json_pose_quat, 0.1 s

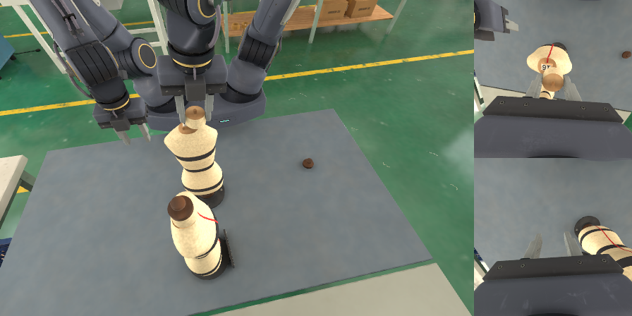R 323 -202 232, 0 -1 -100, -2 100 -1, 45. L 418 -19 378, -6 -13 -99, -5 99 -13, 41. Base. Camera 765 15 691, -58 9 -81, 17 99 -2
{"right": {"position": [0.323, -0.202, 0.232], "rotation": [0.002, -0.009, 1.000, -0.003], "gripper": 0.045}, "left": {"position": [0.418, -0.019, 0.378], "rotation": [0.033, 0.024, -0.997, 0.064], "gripper": 0.041}, "base": [0.000, 0.000, 0.000]}

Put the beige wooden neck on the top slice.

{"left": {"position": [0.415, -0.037, 0.373], "rotation": [0.005, 0.033, -0.999, 0.012], "gripper": 0.031}}
